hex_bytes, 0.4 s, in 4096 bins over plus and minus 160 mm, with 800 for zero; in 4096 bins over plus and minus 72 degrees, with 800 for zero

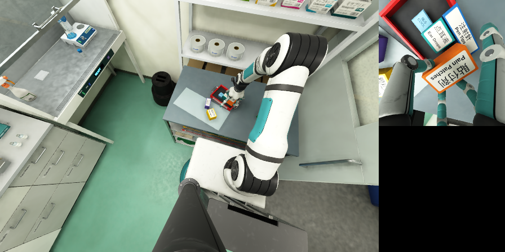R 330 823 533, 8 99 9, 74 1 -68, 59, tips 0 -36 147, 100 -32 139, 22 31 147, -23 31 147, -100 -33 139. Base. Camera 931, 0 93 36, 100 0 0

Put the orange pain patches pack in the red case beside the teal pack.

7E68098767ED80E7F3B87800800800800800800800800800800800800800800800800800800
